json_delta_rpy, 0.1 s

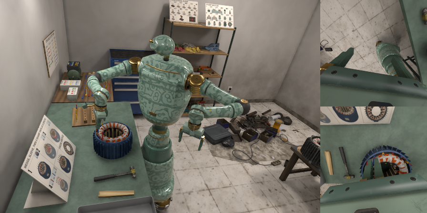R 512 -172 1021, 12 -8 -99, -56 -83 0, 6. L 338 359 1040, -1 -1 -100, 0 -100 1, 110. Base. Camera 1245 585 1772, -78 -38 -49, -49 86 11

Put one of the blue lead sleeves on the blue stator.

{"right": {"position": {"x": -0.1, "y": -0.4, "z": -7.0}, "rotation": {"roll": -0.2, "pitch": -0.2, "yaw": 0.0}, "grip": 0.00}}
